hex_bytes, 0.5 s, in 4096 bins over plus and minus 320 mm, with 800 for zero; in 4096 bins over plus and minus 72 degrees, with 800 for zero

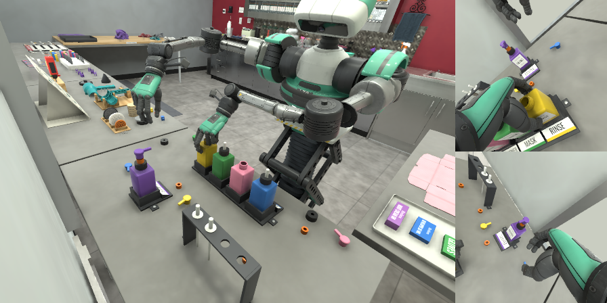R -231 328 711, 1 100 -1, -30 0 -95, 35, tips 15 22 124, 24 72 125, 7 72 125, -10 40 66, -21 39 59. L -43 448 735, 0 100 -1, 74 1 67, 55, tips 15 -12 125, 24 -82 126, 6 -82 125, -10 -43 55, -22 -42 50. Base. Camera 561, 4 53 84, 100 -8 0

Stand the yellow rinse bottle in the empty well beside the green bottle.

8728687FB800802814EB580B88D7DB7FA7BF7F67FC7B87ED8007FE7E97FB8027F17F38037177FF7FE80F4A480082E8008017DA8008007D480180180980E803810811800800800
